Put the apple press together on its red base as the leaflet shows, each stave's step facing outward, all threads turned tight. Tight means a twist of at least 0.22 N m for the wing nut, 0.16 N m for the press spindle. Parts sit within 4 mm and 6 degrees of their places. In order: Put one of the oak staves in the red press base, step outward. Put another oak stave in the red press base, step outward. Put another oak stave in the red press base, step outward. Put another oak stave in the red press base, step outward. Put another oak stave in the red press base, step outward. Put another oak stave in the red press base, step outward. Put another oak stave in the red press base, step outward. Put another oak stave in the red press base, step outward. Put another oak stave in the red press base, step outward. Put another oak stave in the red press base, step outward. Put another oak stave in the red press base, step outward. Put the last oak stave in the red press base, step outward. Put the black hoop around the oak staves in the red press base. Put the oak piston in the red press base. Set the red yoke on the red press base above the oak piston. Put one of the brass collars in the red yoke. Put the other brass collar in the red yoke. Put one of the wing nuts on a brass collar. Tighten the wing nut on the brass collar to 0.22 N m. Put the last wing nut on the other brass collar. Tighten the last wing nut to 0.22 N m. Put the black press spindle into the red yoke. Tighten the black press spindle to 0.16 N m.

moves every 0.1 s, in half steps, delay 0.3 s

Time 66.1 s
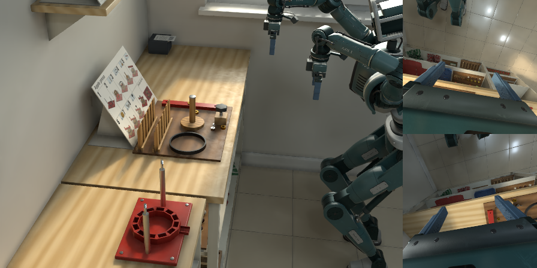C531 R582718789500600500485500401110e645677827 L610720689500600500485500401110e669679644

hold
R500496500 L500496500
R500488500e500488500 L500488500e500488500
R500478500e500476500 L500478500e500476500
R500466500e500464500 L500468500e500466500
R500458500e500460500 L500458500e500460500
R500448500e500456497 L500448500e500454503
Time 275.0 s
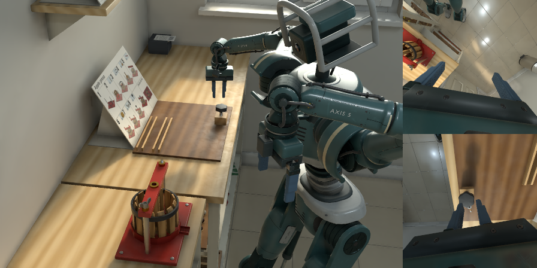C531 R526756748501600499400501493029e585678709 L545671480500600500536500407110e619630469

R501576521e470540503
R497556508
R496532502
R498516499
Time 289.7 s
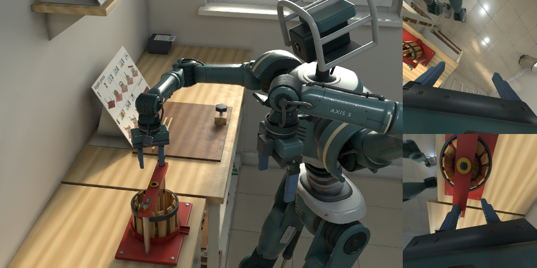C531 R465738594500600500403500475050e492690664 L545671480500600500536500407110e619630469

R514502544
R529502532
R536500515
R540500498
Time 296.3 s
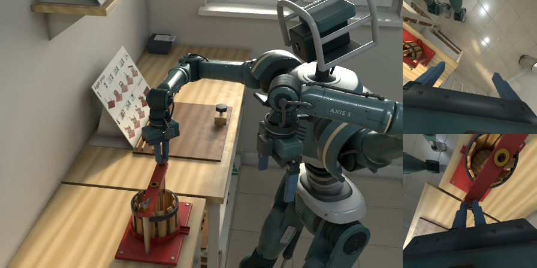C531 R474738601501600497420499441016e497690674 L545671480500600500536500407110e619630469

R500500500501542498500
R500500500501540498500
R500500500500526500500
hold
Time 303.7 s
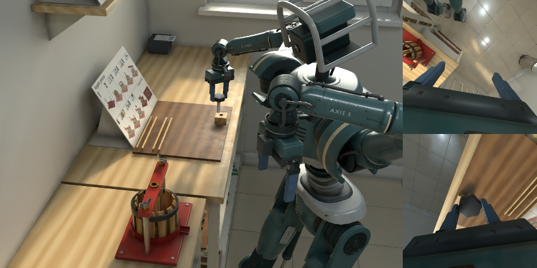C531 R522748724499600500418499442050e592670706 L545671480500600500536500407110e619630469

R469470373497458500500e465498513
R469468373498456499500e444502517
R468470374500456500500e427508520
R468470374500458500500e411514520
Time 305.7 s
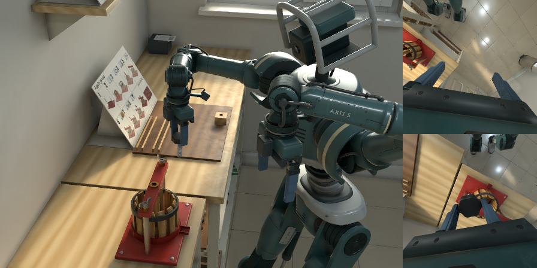C531 R485715592501600501557500418050e490677662 L545671480500600500536500407110e619630470

R460526454499480502500e491508456
R479540479499490502500
R491542496
R497530500
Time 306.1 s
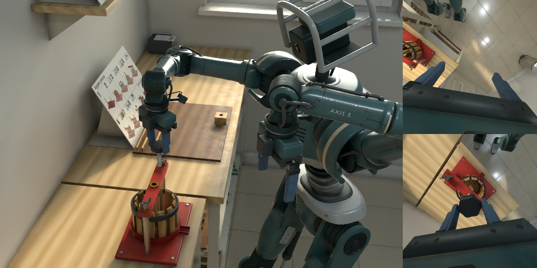C531 R472713575501600501575500434050e486674646 L545671480500600500536500407110e619630470

R499514502
hold
hold
hold
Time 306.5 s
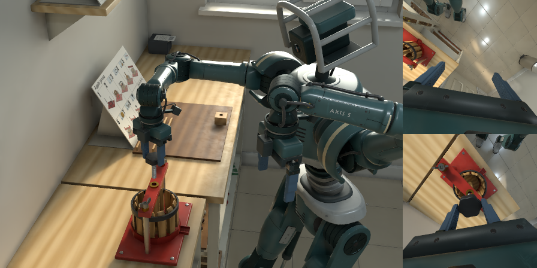C531 R470720574500600501577500437050e486677645 L545671480500600500536500407110e619630469

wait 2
R498500499
R497504498501500496500
R497510498
R498510499500500497500
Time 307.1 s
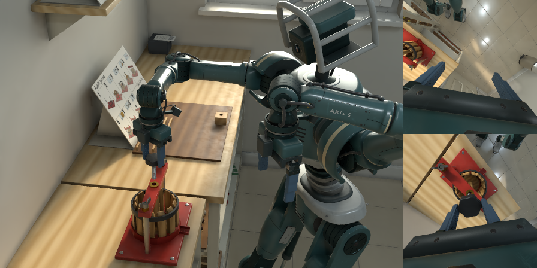C531 R470721574500600501577500436050e486677646 L545671480500600500536500407110e619630469

R500510500
R500510500
R500510500
R500510500
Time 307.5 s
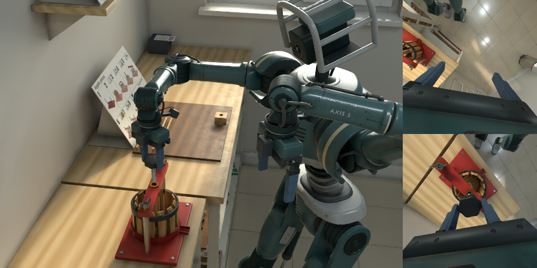C531 R470723573503600501577498437050e486678645 L545671480500600500536500407110e619630469

R500510500
R500510500
R500510500
R500510500
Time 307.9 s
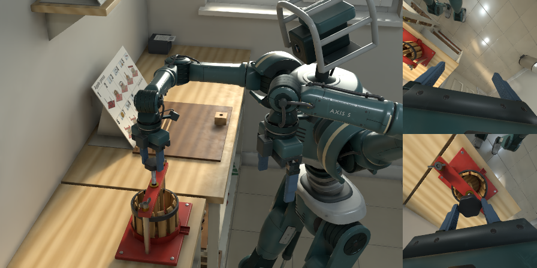C531 R470725573503600501577498437050e486679645 L545671480500600500536500407110e619630469

R500510500
R500510500
R500510500
R500510500
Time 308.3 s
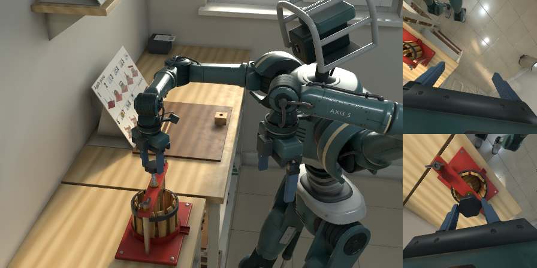C531 R470727573503600501577498437050e486680645 L545671480500600500536500407110e619630469

R500508500
R500500500
hold
hold
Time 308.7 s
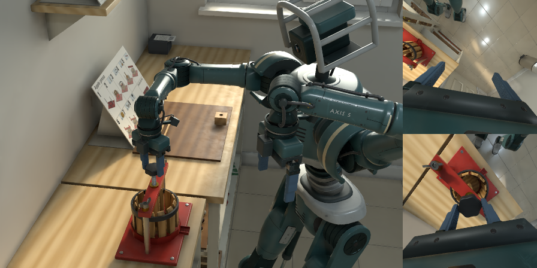C531 R470729573503600501577498437050e486681645 L545671480500600500536500407110e619630469

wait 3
R500500500503546500500
R500502500503594500500
R498502499504614501500
R498502499504614501500
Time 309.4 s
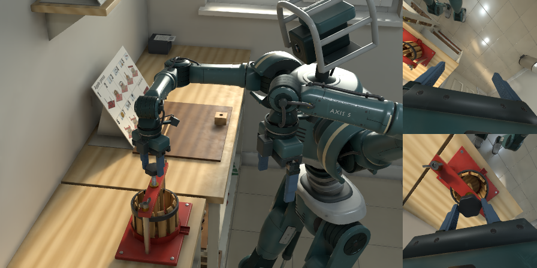C531 R470729573503600501569498428050e486681645 L545671480500600500536500407110e619630469

R498502499506616502500
R498502499508610503500
R498500499506584502500
R498500499504556501500
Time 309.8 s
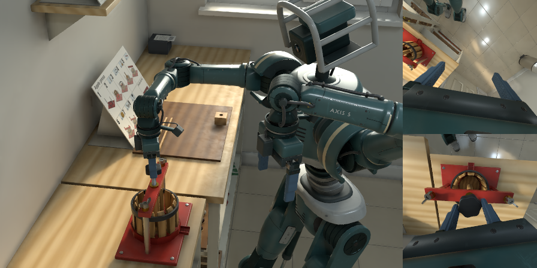C531 R470729574504600499492499400050e486682646 L545671481500600500536500407110e619630469

R498500499504542501500
R497500498503540500500
R497500498504538498500
R497500498504544498500
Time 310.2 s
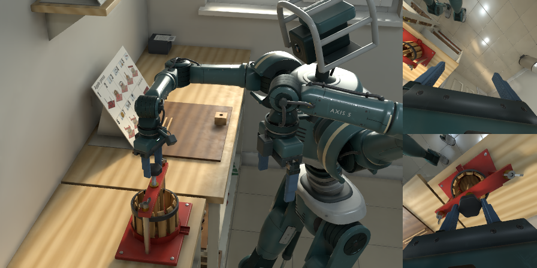C531 R470729574502600499447500416050e486682646 L545671481500600500536500407110e619630469

R497502498504570501500
R497502498504598501500e500494500
R497502498504612501500
R496502499503616500500
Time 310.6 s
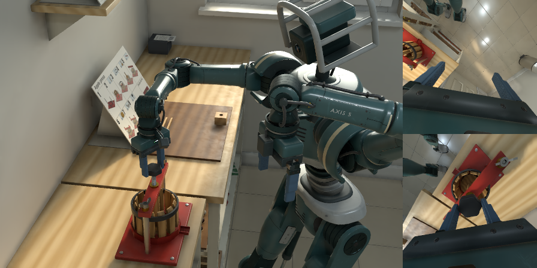C531 R470729574502600500419502441050e486682646 L546671481500600500536500407110e619630469

R496502499503616500500
R496502499503616500500
R496502499503616500500
R496502499504616501500
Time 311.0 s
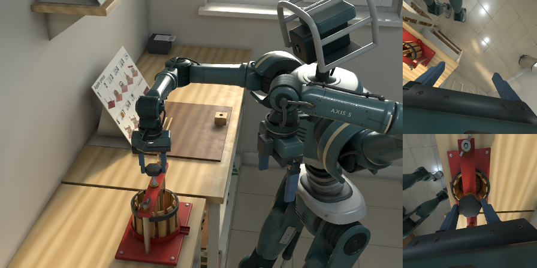C531 R470729574502600500402502520050e486682646 L546671480500600500536500407110e619630469

R496502499503616502500
R494502501503616502500
R494502501505616504500e500494500
R494502501508616503500
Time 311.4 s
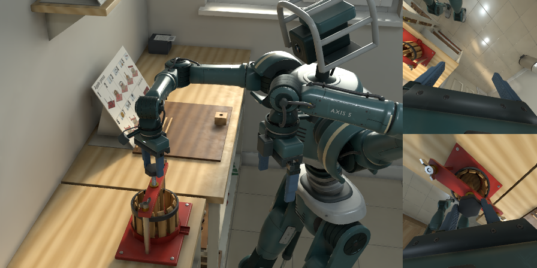C531 R470730574503600500449502586050e486682646 L545671480500600500536500407110e619630469

R496502502509618502500
R496502502509616502500
R496502502510616500500
R496502502508616499500
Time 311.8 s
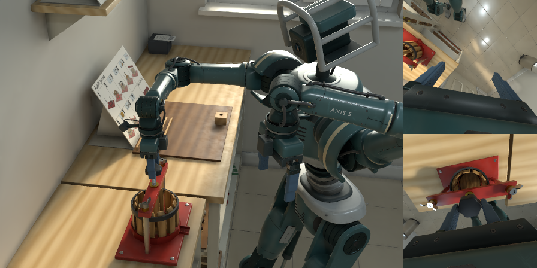C531 R470730573503600498532501595050e486682647 L546671480500600500536500407110e619630469

R497502500508616499500e499496494
R499502502507608498500
R499502502504570498500
R499502502502528497510
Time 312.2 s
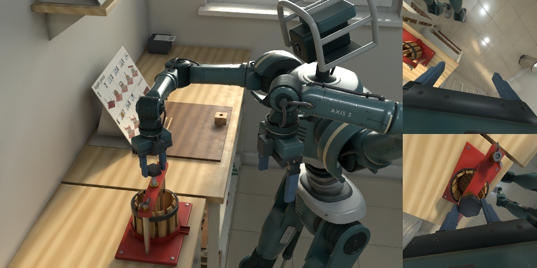C531 R470730573502600500592499540050e486682646 L545671480500600500536500407110e619630469

R499502502502504497509
hold
hold
R500500500500492500500
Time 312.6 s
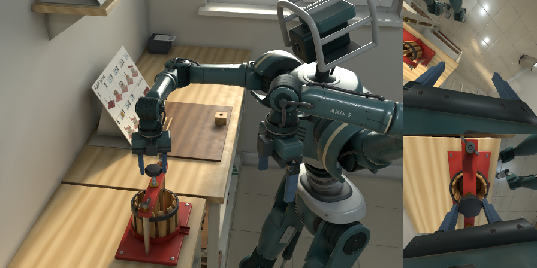C531 R470730573502600501600497509059e486682645 L545671480500600500536500407110e619630469

R500500500497452500500
R502500501496406499500
R502500501496384499500
R499500502497380500500
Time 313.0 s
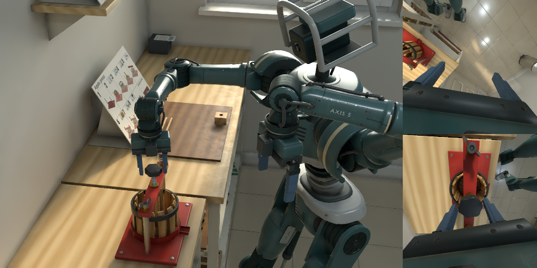C531 R470730573503600501597497523059e486682645 L545671480500600500536500407110e619630469

R499500502497378500500
R499500502498378499500
R499500502497378498500
R498500499496378499500
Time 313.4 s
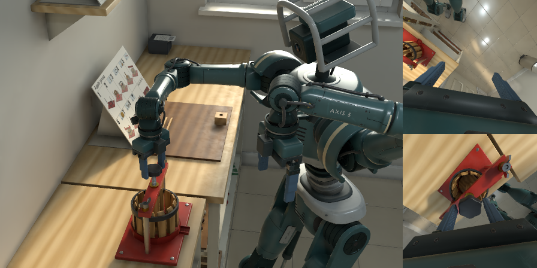C531 R470730574502600501545498589059e486682646 L545671480500600500536500407110e619630469

R498500499496380499500
R500500500497380500500
R500500500497378500500
R498500499496380499500
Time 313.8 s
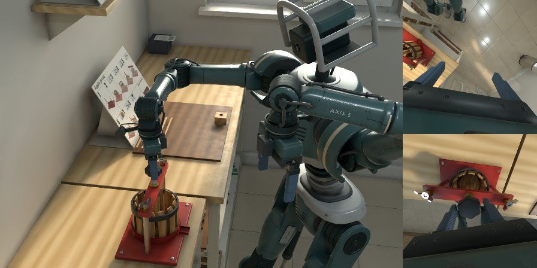C531 R469730574502600501459501591059e486682646 L545671480500600500536500407110e619630469

R498500499497380498500
R498500499496378499500e498490499
R500500500496378499500
R500500500496380499500
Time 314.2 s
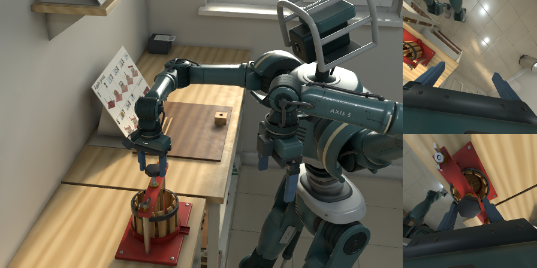C531 R469730574503600500404502527059e486682646 L545671480500600500536500407110e619630469

R500498500497380500500
R500500500497378500500
R501500498498378499500
R501502498497380498500
